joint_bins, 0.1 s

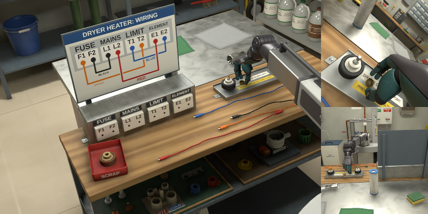R joints 9 93 181 7 -57 -11, 812 -82 44, 0 1 -100, 100 1 0, 32, tips 15 22 122, 24 69 123, 6 68 123, -8 31 79, -18 32 70. Torso joints 539. Base. Camera -478 804 1000, 77 -30 -57, -42 -90 -9

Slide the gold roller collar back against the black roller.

128 127 128 128 129 128 66 128 130 128 128 127 128 128 126 128 128 128 128 128 128 128 128 128 128 128
